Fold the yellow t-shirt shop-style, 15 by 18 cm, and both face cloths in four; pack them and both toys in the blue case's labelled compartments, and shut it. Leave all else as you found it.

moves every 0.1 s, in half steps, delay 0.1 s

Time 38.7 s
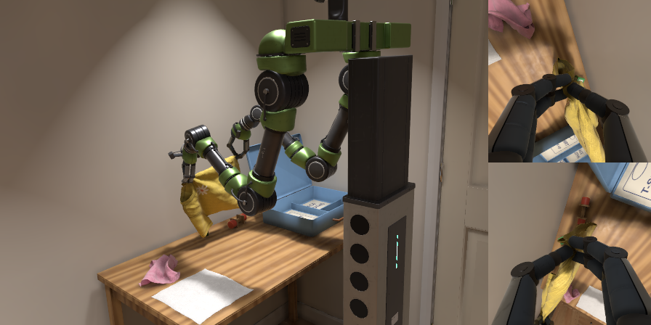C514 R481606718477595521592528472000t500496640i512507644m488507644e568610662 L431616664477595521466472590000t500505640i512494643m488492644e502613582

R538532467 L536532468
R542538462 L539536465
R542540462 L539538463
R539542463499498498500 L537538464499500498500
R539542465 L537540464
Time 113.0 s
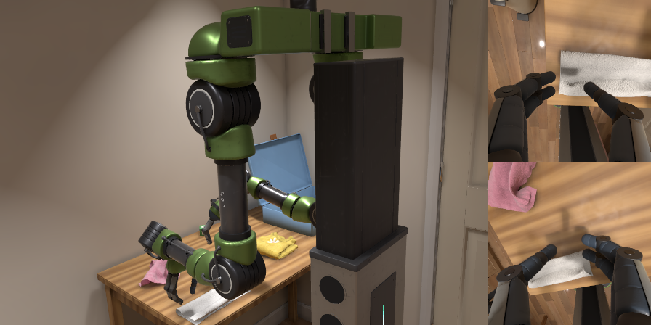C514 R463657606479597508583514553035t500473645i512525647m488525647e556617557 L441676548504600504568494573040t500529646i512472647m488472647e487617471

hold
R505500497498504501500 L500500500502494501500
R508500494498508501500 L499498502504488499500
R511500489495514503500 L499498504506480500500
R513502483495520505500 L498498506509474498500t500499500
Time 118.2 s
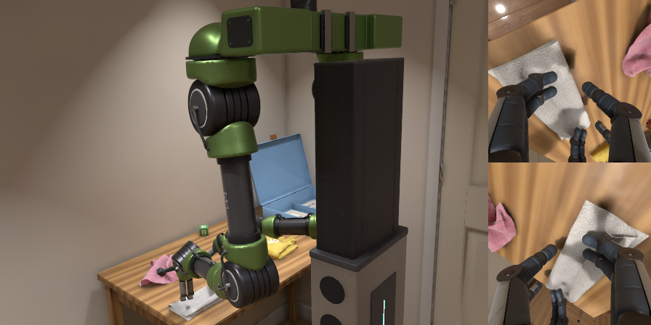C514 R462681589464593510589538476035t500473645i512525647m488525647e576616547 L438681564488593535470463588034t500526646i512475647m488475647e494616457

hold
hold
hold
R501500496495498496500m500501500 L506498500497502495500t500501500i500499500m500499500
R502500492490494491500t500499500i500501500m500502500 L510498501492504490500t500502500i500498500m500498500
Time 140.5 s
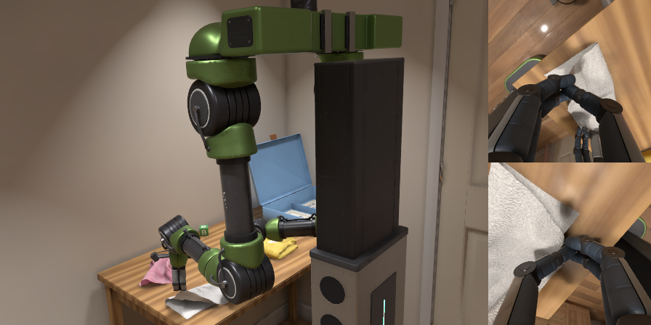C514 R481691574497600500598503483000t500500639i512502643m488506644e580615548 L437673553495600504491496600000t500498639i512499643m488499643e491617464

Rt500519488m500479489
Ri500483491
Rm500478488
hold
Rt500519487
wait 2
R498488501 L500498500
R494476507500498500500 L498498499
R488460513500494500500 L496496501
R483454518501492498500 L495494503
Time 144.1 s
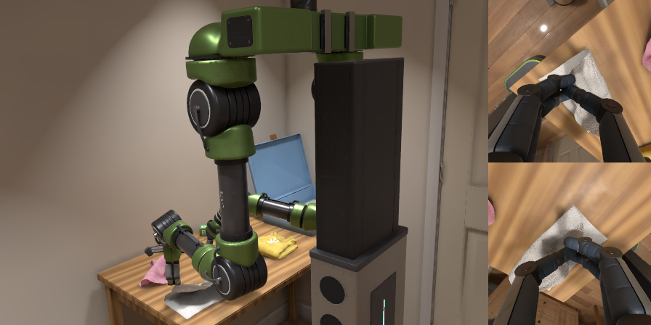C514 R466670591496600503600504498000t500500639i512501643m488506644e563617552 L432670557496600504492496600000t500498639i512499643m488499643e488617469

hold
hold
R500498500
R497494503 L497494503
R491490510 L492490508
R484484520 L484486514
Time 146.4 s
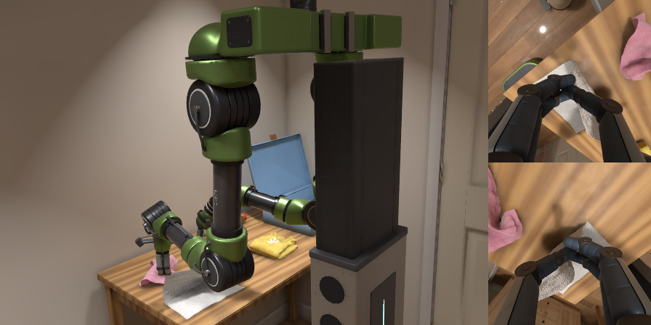C514 R457666603496600503600504498000t500500639i512501643m488506644e553617558 L423665565496600504492496600000t500498639i512499643m488499643e481617477

R536508466 L531510471
R539512463 L532514467
R539516463 L534518468
R539520465 L531522469
R536522468 L531524471498500499500
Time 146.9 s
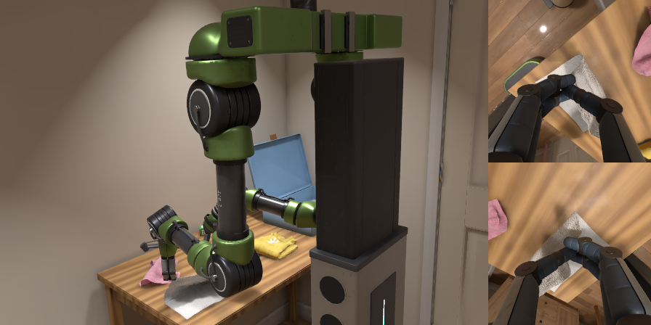C514 R465668596496600503600504498000t500500639i512501643m488506644e562617553 L430668559496600504492496600000t500498639i512499643m488499643e487617470

R535526470 L529528469
R533532470499498498500 L529532469
R533536472 L529536469498502499500
R530540473 L529540471
R527542476499498498500 L526540474499502498500
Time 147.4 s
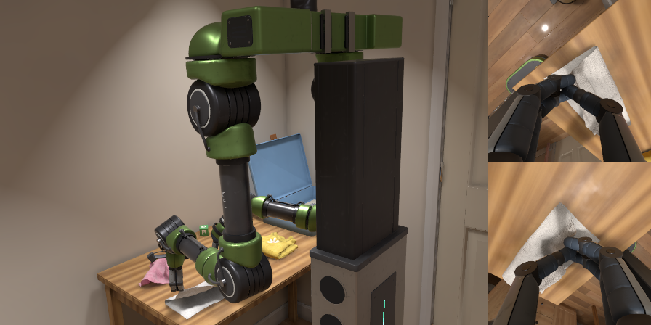C514 R472675590497600503600503499000t500500639i512501643m488506644e569617549 L436675552497600503492497600000t500498639i512499643m488499643e491617464

R525544478 L523542477499502498500
R524544480497496497500 L520544481497502495500
R522544481497496497500 L517546482497504497500
R516538486 L514540485497502497500
R511530491499498498500 L509528490499502498500
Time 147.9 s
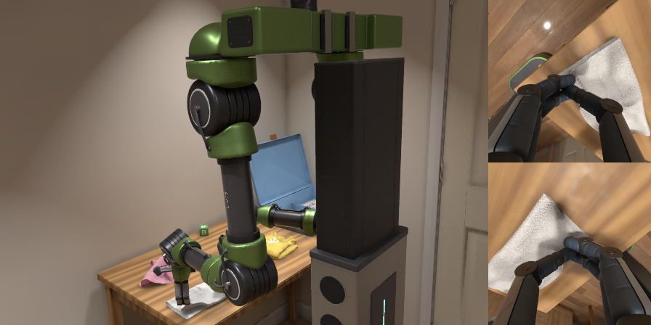C514 R477684585499600501600501501000t500500639i512501643m488506644e572617548 L440685548499600501494499600000t500498639i512499643m488499643e493616462

L506516493
R505506497498500499500
hold
R502500499
hold
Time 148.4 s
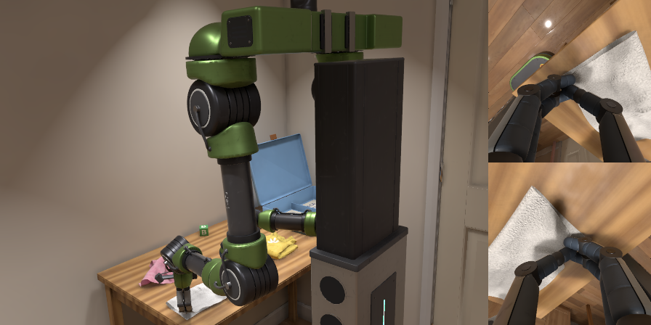C514 R478687584500600500600500501000t500500639i512501643m488506644e572617548 L441688547500600500495500600000t500498639i512499643m488499643e493616462

hold
R502504499 L503504497
R507510498t500519488 L506510493t500482488
R513510497t500511494i500491495m500485493 L506510487t500490494i500510494m500511494
R521504498t500497502i500503501m500498499 L505504481t500503502i500499500m500499500
R525500499t500478506i500520504m500515502 L502500476t500522506i500482503m500482503
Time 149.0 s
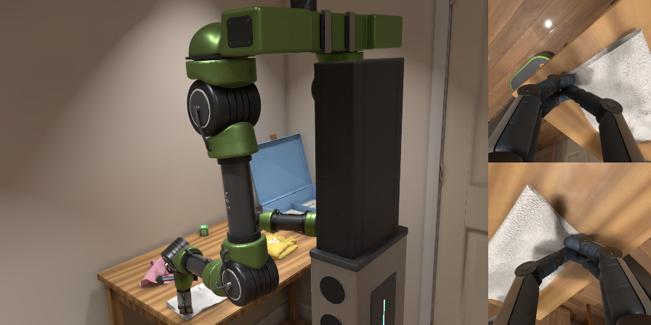C514 R479689584500600500600500501000t500500640i512501643m488506645e573616547 L441689546500600500495500600000t500498639i512499643m488499643e494616460

R527498499t500471506i500523503m500521502 L503498474t500530506i500477503m500476503
R521500500t500469505m500523501 L502500478t500530505m500476502
R517498498t500487501m500512500 L503498482t500514502i500488501m500487501
R516498500t500498500m500503500 L500496485t500503500m500496500
R519494499 L500494485
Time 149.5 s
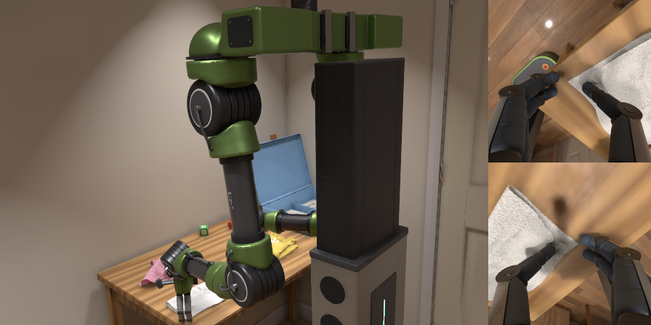C514 R484689584500600500600500502039t500470646i512525647m488528646e576616545 L442689541500600500495500600036t500528646i512476647m488474647e497616458

R521490500m500498500 L502490484
R519486499 L503486482
R512482501500494500500t500501500 L503482488500506500500
R506478502500488500500t500499500i500501500m500501500 L501478496500512500500t500501500i500499500m500499500
R496472505500482500500t500499500 L501474504500518500500
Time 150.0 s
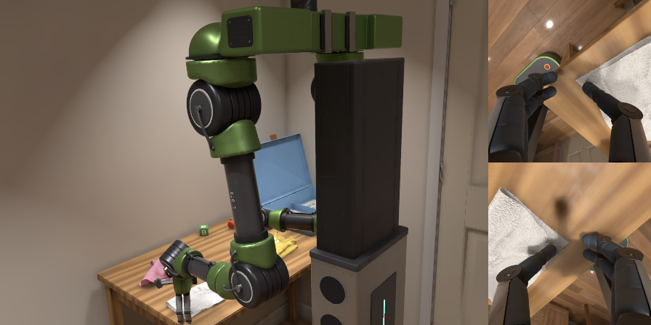C514 R487686584500600500600500503036t500473645i512525647m488526647e578615543 L442687538500600500497500600036t500527645i512475647m488474647e499615457

R494466507500478500500i500501500 L499468510500522500500i500499500
R492464506500474500500 L499464510500526500500i500499500
R492462506500472500500i500501500 L499460510500528500500t500501500i500499500
R492462506500472500500 L501460511500528500500
R492460506500472500500t500499500i500501500m500501500 L501460511500528500500i500499500m500499500
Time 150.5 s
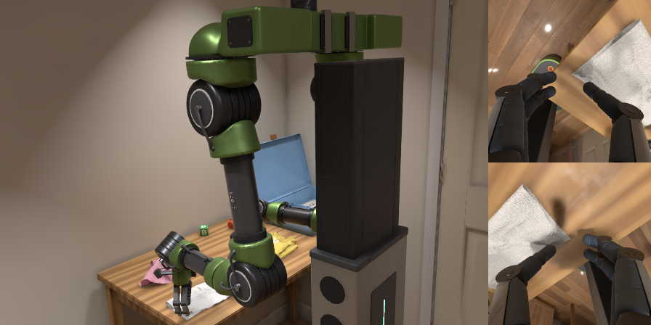C514 R485679586500600500598500521038t500472646i512527647m488527647e575616544 L442679540500600500514500599038t500528645i512473647m488473647e497616459

R492460506500472500500i500501500 L501462511500528500500
R494462507500472500500 L500462508498528499500
R494468507500478500500 L500468508500522500500
R496476505500484500500 L500474506500516500500
R499486502500490500500 L501486502500510500500
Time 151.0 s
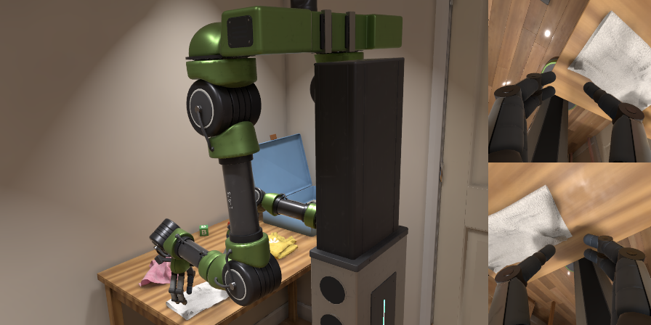C514 R484672587499600500592500539039t500471646i512527647m488528647e571616546 L442672543500600500533500594039t500528645i512473647m488472647e494616462

hold
hold
hold
R501500498
L502500501
R501502498500496500500 L499500510500502500500
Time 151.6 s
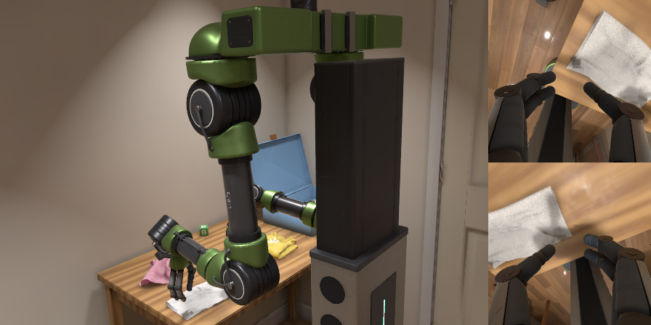C514 R484670588500600500591500542039t500471646i512528647m488528647e571617546 L442671543500600500536500593039t500528645i512473647m488472647e494617463

R499506496500492500500 L498500524500508500500
R499514496500486500500 L493502540500512500500
R497520495499482502500 L492502552500516500500
R497526495499480502500 L492504558500518500500
R498530493499478502500 L491504562500520500500
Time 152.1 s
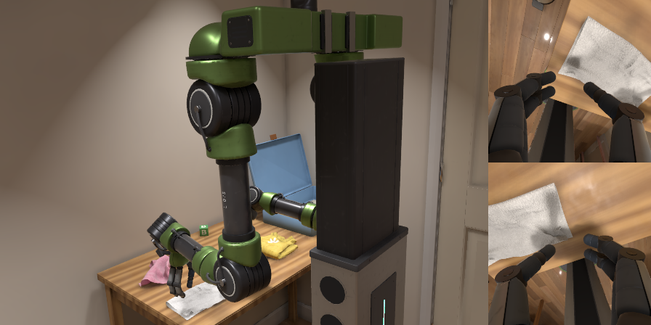C514 R483674587499600500586501551039t500471646i512528647m488528647e569617547 L440671551500600500544500590039t500528645i512473647m488472647e488617469

R498534493500478500500 L491504562500520500500
R498536493499478502500 L491502562500520500500
R497538495499478502500 L491502562502520501500
R499542496499480502500 L489502561502518501500
R499546496 L489502561502518501500
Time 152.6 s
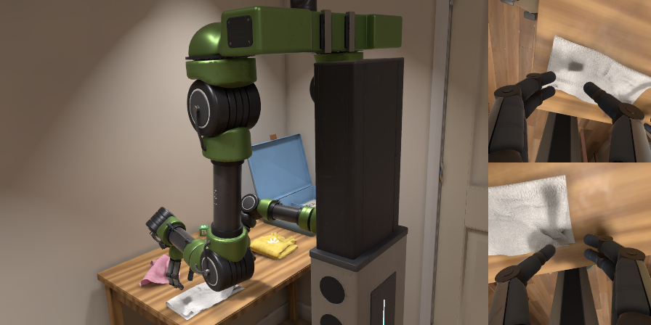C514 R482682586498600499576502564039t500471646i512528647m488528647e567617549 L438672565500600500557500582039t500528645i512473647m488472647e479617481

R499550496498494499500 L492502560500518500500
R499544496 L493502550500516500500
R501534498500498500500 L496502536500512500500
R501520498 L499500520
hold
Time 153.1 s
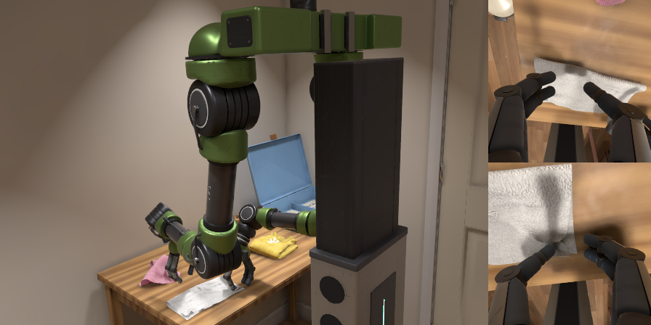C514 R482691586499600499574502567039t500471645i512528647m488528647e565617550 L436673575500600500565501576039t500528645i512473647m488472647e473615490

hold
hold
hold
R501502498
R499502496
R497502495t500505499i500496499m500496499
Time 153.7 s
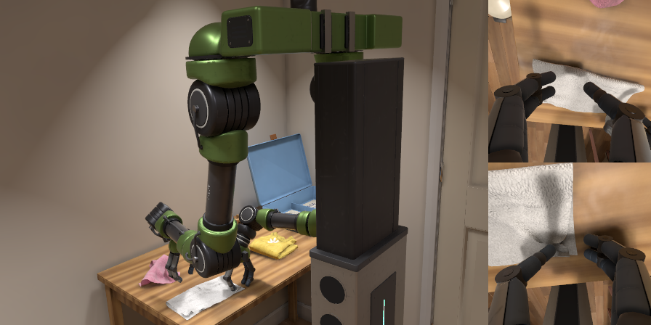C514 R482691585498600499574502567039t500472645i512528647m488528647e565617550 L436673576500600500565500576039t500528645i512473647m488472647e473615490

R496502493t500512497i500490498m500490498
R496502493t500522492i500482495m500482495
R498502493t500524490i500480494m500480494
R497500495t500495503i500502502m500502502
R497498495t500497504i500500502m500500502
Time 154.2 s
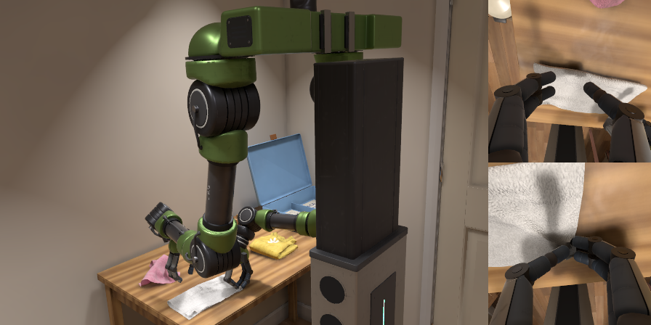C514 R481691584499600499574502567000t500493638i512510642m488510642e565617550 L436673576500600500565500576039t500528645i512473647m488472647e473615490

R497498495t500505500i500494499m500494499
R497500495t500520490i500483493m500483493
R495500495t500520490i500483493m500483493
R495500495t500493505i500505503m500505503
R495500495t500499502i500499501m500499501
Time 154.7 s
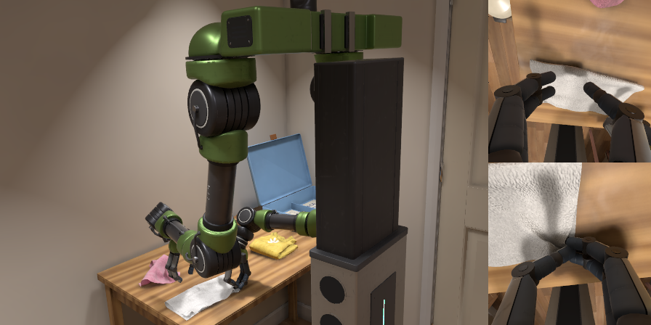C514 R479691584498600499574502567000t500498638i512505642m488505642e565617551 L436673575500600500565500576039t500528645i512473647m488472647e473615490

R497500495t500509496i500491497m500491497
R497500495t500518490i500484493m500484493
R498500493t500515491m500487494
Rt500511495i500490496m500490496
Rt500508497i500492497m500493497
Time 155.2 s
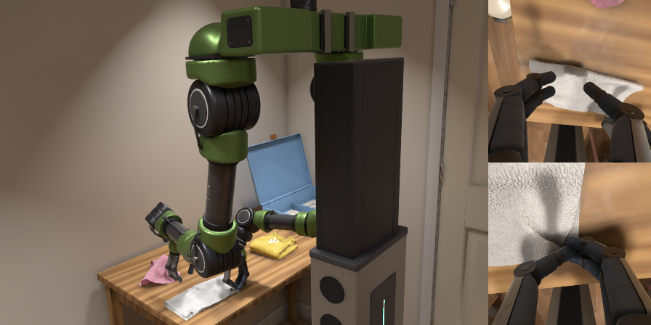C514 R479691583498600499574502567000t500499639i512503643m488503643e564617551 L436673576500600500565500576039t500528645i512473647m488472647e473615490

Rt500505498i500495498m500495498
Rt500514492i500487494m500487494
Rt500520486i500482490m500482490
Rt500521486i500481490m500481490
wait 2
Rt500490507i500504504m500505504
Rt500492507i500503504m500503504
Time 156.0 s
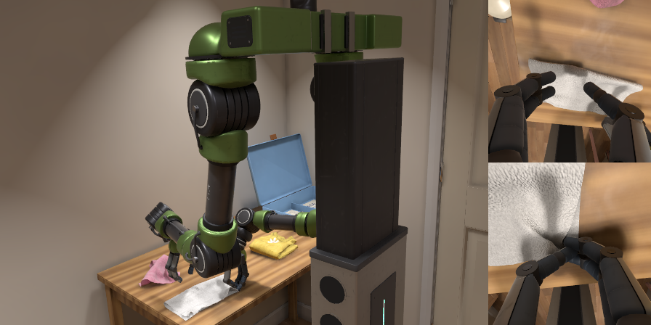C514 R479692583498600499574502567000t500502639i512501643m488501643e564617551 L436673576500600500565500576039t500528645i512473647m488472647e473615490

Rt500494506i500501503m500501503
Rt500498503i500498501m500498501
Rt500500502m500497501
Rt500505497i500494497m500494497
Rt500518489i500484491m500484491
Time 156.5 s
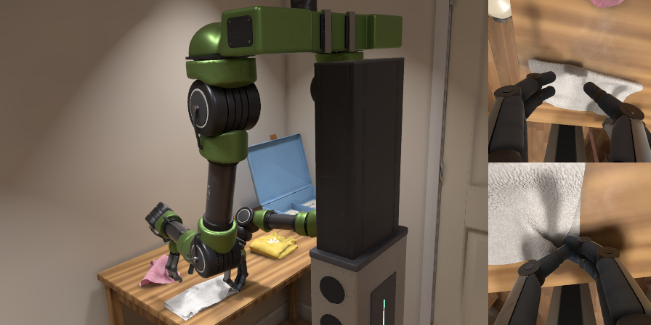C514 R478691583498600499574502567000t500499644i512502646m488502647e564617551 L436673575500600500565500576039t500528645i512473647m488472647e473615490

R501500498502498499500t500515490i500486492m500486492
R499492498506496493500t500503497i500496497m500496497
R498488499508494492500t500490502i500507500m500507500
R503488505508494492500t500480503i500517501m500517501
R508494508t500487503i500510501m500510501
